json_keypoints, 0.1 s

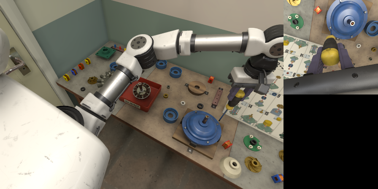R 682 -366 1045, -1 0 -100, -48 88 1, 30. Base. Camera 199 -266 1499, 54 34 -77, 53 -85 -1
{"arm": {"points": [683.0, -366.7, 1165.2, 693.8, -388.1, 1045.0, 670.1, -344.2, 1045.4]}, "base": [0.0, 0.0, 0.000]}

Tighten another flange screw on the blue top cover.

{"arm": {"points": [692.7, -356.0, 1166.0, 709.1, -366.1, 1045.8, 675.3, -344.2, 1046.1]}, "base": [0.0, 0.2, 0.000]}
